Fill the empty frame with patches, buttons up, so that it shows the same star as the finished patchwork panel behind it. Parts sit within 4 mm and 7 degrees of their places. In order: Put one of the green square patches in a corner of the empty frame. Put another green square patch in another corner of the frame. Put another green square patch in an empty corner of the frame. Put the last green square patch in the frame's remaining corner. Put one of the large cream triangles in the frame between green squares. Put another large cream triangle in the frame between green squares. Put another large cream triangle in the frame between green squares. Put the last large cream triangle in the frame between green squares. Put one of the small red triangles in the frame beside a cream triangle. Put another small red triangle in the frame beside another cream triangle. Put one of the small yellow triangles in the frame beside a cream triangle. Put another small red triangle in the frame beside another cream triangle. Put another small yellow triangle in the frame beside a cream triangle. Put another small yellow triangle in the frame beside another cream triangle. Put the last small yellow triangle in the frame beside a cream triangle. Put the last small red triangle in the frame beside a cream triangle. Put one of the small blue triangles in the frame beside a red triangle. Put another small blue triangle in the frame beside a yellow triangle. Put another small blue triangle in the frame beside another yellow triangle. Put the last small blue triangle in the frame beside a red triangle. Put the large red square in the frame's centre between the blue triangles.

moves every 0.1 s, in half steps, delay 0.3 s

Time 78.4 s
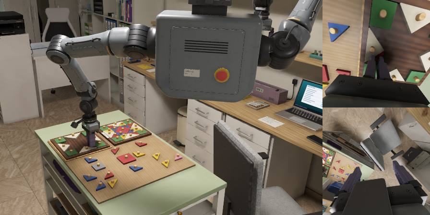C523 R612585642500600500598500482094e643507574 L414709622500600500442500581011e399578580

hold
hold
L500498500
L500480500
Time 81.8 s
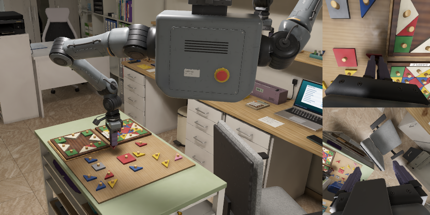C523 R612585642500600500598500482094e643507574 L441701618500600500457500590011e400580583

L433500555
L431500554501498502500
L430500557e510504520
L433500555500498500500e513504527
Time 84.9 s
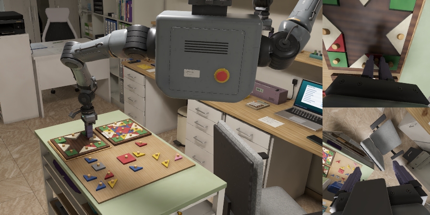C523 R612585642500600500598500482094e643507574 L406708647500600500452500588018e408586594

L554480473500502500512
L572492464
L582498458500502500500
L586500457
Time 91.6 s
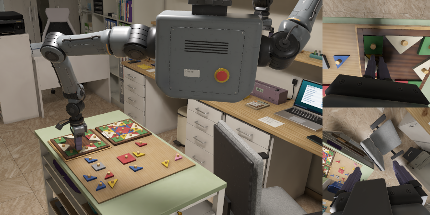C523 R612585642500600500598500482094e643507574 L400709612500600500456500590011e396574574

L500502500500500500510
L500502500500500500507
hold
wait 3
L501488502
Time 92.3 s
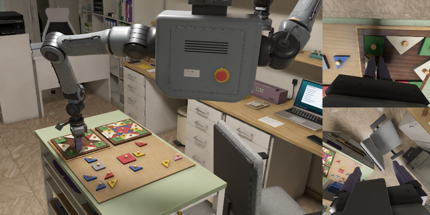C523 R612585642500600500598500482094e643507574 L400709612500600500456500590018e396574574

L501470502
L507460491500504500500
L524466472500510500500
L540480453500514500512
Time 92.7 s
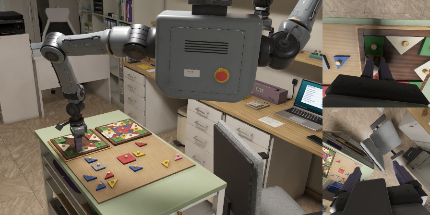C523 R612585642500600500598500482094e643507574 L400707612500600500456500590018e395572573

L552492440500514500500
L559498431500512500500
L563500425499512498500
L566500426499514498500
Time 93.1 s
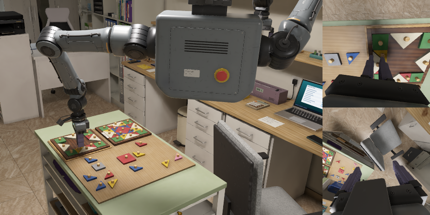C523 R612585642500600500598500482094e643507574 L406701605499600500463500593018e394566567

L565502424500514500500
L565502424500514500500
L565500424500514500500
L564500427500514500500
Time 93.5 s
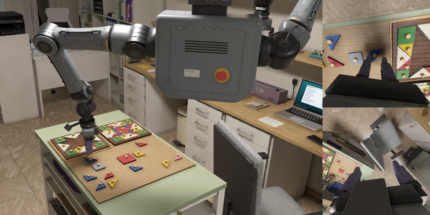C523 R612585642500600500598500482094e643507574 L421701588500600500473500596030e393564565

L561500430500514500500
L555506436500512500500
L545516449499510498500
L530516467499508498500
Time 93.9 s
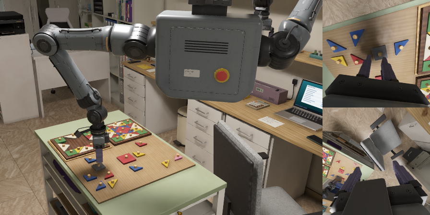C523 R612585642500600500598500482094e643507574 L435701571499600500484500599030e393567565

L512508487
L501500497500502500500
hold
hold
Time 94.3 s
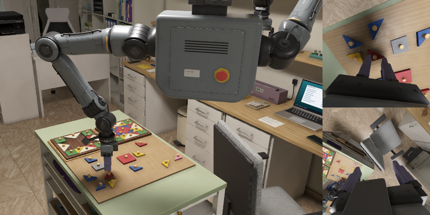C523 R612585642500600500598500482094e643507574 L444703562500600500491500600030e394573567

L500526500
L500546500500500500470
L504534499
L500512500
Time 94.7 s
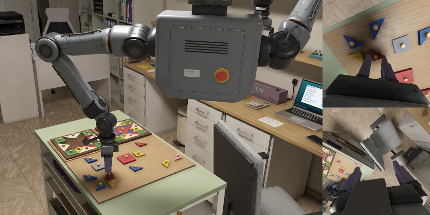C523 R612585642500600500598500482094e643507574 L443704562500600500491500600030e394575568

L498504501
hold
hold
hold
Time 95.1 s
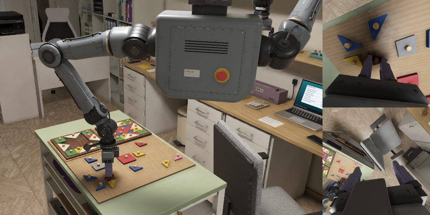C523 R612585642500600500598500482094e643507574 L444710561500600500491500600013e396579569

hold
L500480500
L497460503
L483458517
L468464534
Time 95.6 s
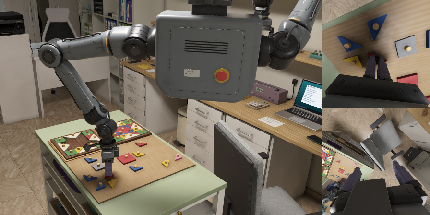C523 R612585642500600500598500482094e643507574 L444708561500600500491500600011e395577569

L450478549
L439494559
L432500564
L431500567
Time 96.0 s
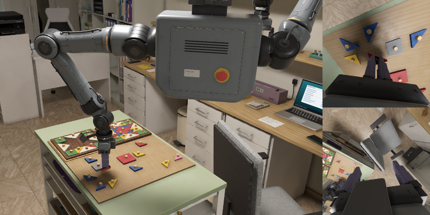C523 R612585642500600500598500482094e643507574 L437701568500600500491500600011e393567565

L430500569
L430500569
L430500569
L430500569
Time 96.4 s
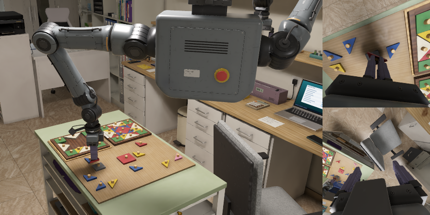C523 R612585642500600500598500482094e643507574 L421701583500600500491500600011e393563564

L432500569
L431500567
L432500564
L436500563
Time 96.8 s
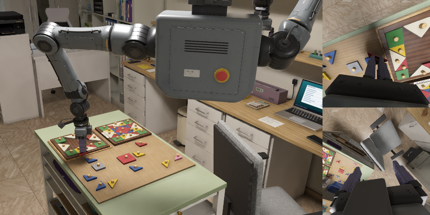C523 R612585642500600500598500482094e643507574 L406701599500600500491500600011e393564566

L448502554
L460506541
L476520522
L490528508
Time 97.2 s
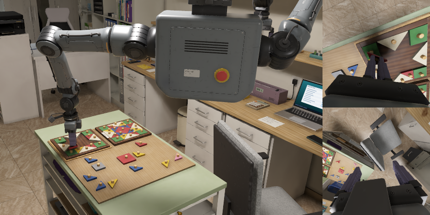C523 R612585642500600500598500482094e643507574 L392701612500600500491500600011e394569570

L500522500
hold
hold
hold
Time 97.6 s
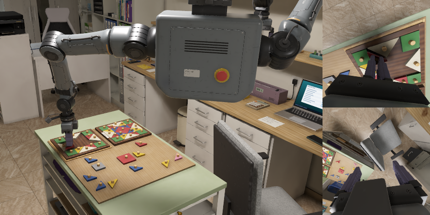C523 R612585642500600500598500482094e643507574 L389705615500600500491500600011e396574573

L497508499
L497516497500502500500
L498514494
L498506494
L497504497
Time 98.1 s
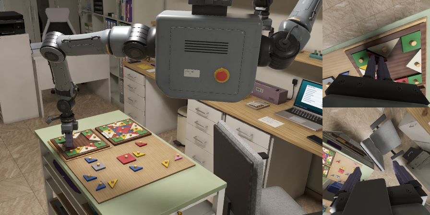C523 R612585642500600500598500482094e643507574 L388707615500600500492500600011e396575574

L499506498
hold
hold
L502502499500500500510
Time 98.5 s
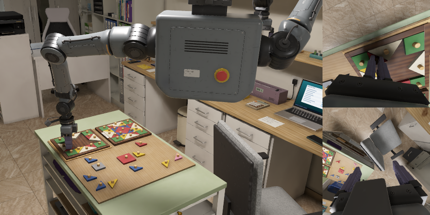C523 R612585642500600500598500482094e643507574 L388708614500600500492500600011e396576574

L502502499500500500507
hold
hold
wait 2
L500488500
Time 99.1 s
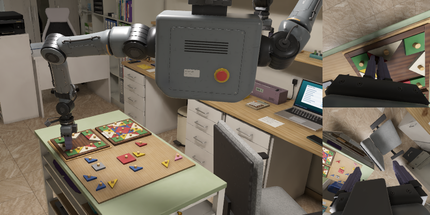C523 R612585642500600500598500482094e643507574 L388709614500600500492500600021e396576574

L500470500
L507462491
L522466474
L541478455500500500512
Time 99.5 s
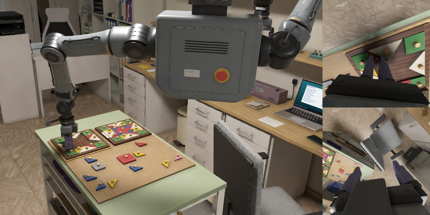C523 R612585642500600500598500482094e643507574 L388706614500600500492500600018e395573573

L555492441
L564500431
L568500425
L569500423
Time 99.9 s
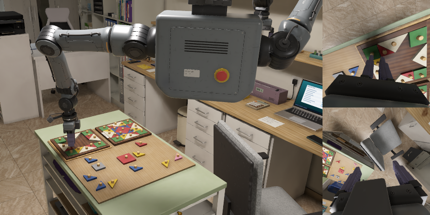C523 R612585642500600500598500482094e643507574 L397701605499600500492500600018e394566567

L568500425
L570502424e497496486
L567502423500498500500
L568500425
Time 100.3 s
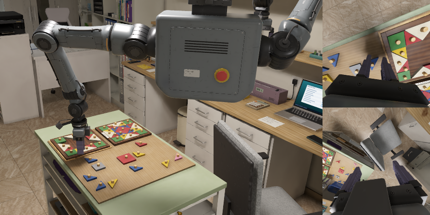C523 R612585642500600500598500482094e643507574 L412701588499600500492500600030e393561564

L568500425
L570502424
L570500424
L568500425
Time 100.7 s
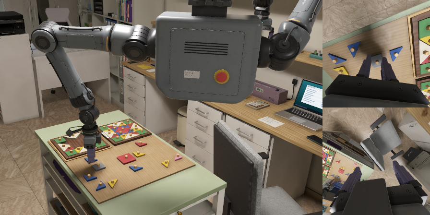C523 R612585642500600500598500482094e643507574 L427701571499600500491499600030e393563563

L565500428
L557506436
L545516449
L530516467
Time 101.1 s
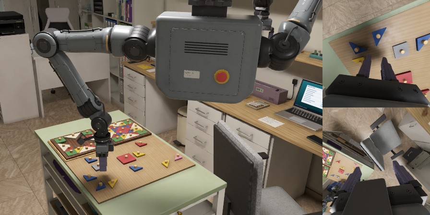C523 R612585642500600500598500482094e643507574 L442701554499600500491500600030e393570565

L514508486
L501502497
hold
hold
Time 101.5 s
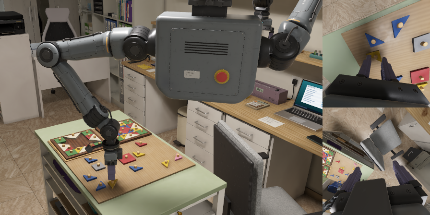C523 R612585642500600500598500482094e643507574 L449703547499600500491500600030e395579566

L500524500e509522514
L500546500500500500470
L503536503
L499512498
L498502501
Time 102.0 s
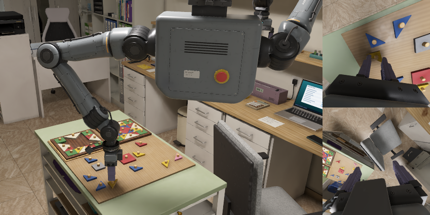C523 R612585642500600500598500482094e643507574 L449707546499600500491500600030e396584568

hold
hold
hold
hold
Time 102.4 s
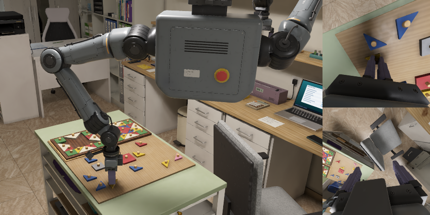C523 R612585642500600500598500482094e643507574 L449710546499600500491500600012e397585568

L501480502
L500460504500504500500
L483456517500518500500
L470464535500530500500
L457480550499534498500
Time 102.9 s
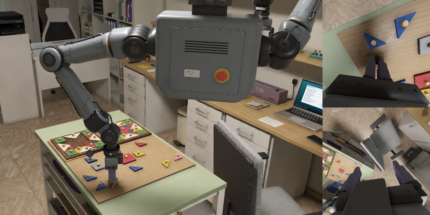C523 R612585642500600500598500482094e643507574 L449706547499600500493500600011e396581567

L447494563497536499500
L441500569498536501500
L438500573500534500500
L438500573500534500500
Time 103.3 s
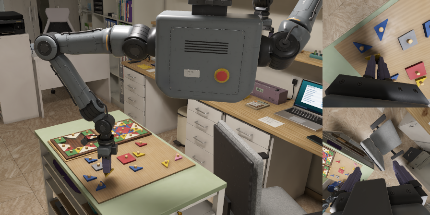C523 R612585642500600500598500482094e643507574 L440701557500600500518500598011e393569565

L438500573501534502500
L438500573501534502500
L440500572500534500500
L438500573500534500500
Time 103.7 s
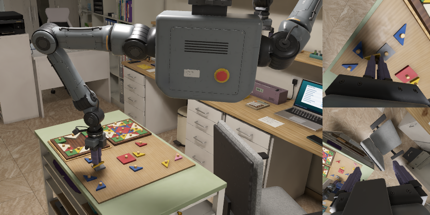C523 R612585642500600500598500482094e643507574 L426701574499600500544500590011e393563563

L438500573500536500500
L440498572500536500500
L440500572500534500500
L438500573500534500500
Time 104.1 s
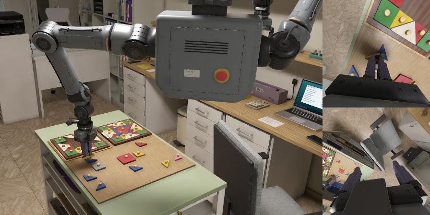C523 R612585642500600500598500482094e643507574 L412701590500600500566500575011e393563564

L438500573500534500500
L438500573501534502500
L440500572500536500500
L441500569500536500500
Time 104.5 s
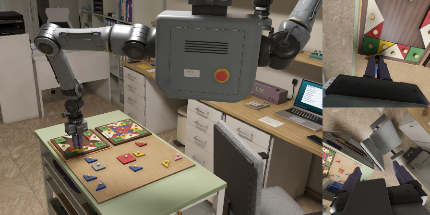C523 R612585642500600500598500482094e643507574 L398701606500600500584500554011e394567568

L444500566501534502500
L454502554501532502500
L464506541500528500500
L479520525500518500500
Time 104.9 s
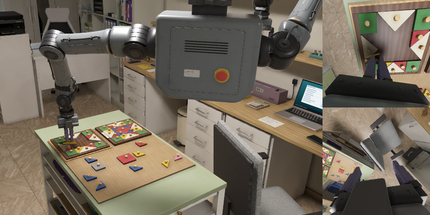C523 R612585642500600500598500482094e643507574 L385701622500600500595500530011e396574574

L493530509500510500500
L500522500
L498506501501500502500
hold
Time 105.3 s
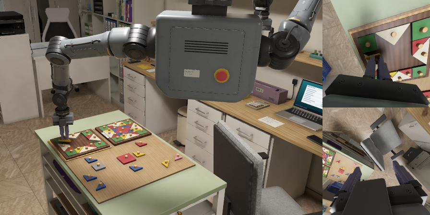C523 R612585642500600500598500482094e643507574 L380705628500600500599500515011e399581580

hold
L500502500
L501504502500502500500
L501510502
L496514501
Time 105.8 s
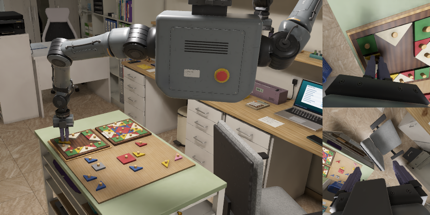C523 R612585642500600500598500482094e643507574 L380705628499600500599501515011e399581580

L493510498
L493506498
L496506500
L498506501
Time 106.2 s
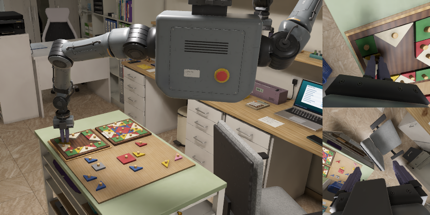C523 R612585642500600500598500482094e643507574 L379708628500600500599500514011e400583581

L500502500
hold
hold
L500502500500500500510
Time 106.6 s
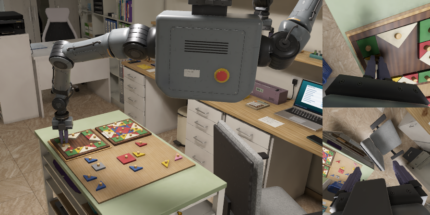C523 R612585642500600500598500482094e643507574 L379709628500600500599500514011e400584581

L500502500500500500507
hold
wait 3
L500488500
L500470500
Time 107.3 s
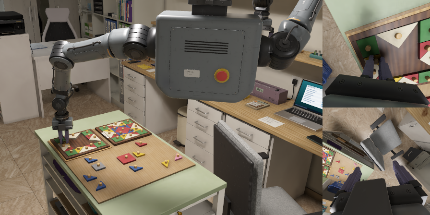C523 R612585642500600500598500482094e643507574 L379709628500600500599500514018e401584581

L512460498
L537466490
L565480484500502500512
L587492480
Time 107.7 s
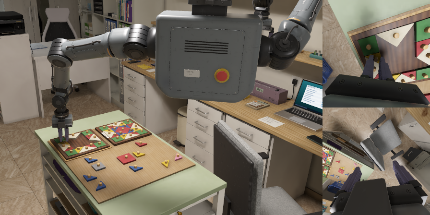C523 R612585642500600500598500482094e643507574 L380703628499600500599501514018e399580579

L598500478
L604502476499502498500
L606500475
L606500475
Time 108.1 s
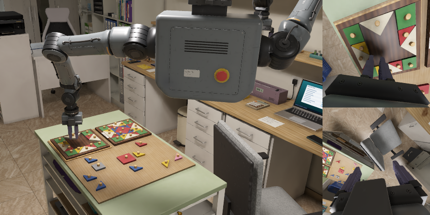C523 R612585642500600500598500482094e643507574 L398701624499600500599501513030e396574575

L607502477500502500500
L607502477e506512517
L606500475
L605500477500502500500
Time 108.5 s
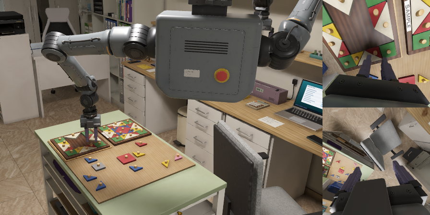C523 R612585642500600500598500482094e643507574 L421701618499600500599500512030e396575575

L607502472
L608502474
L605500477
L600500477500502500500
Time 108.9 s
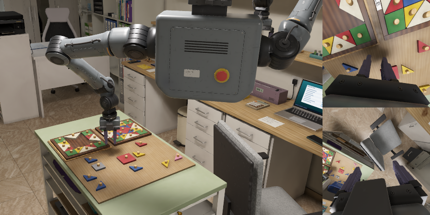C523 R612585642500600500598500482094e643507574 L445701612499600500599501510030e399581581

L588506479
L573516483
L547516489e529530525
L519508495497502499500
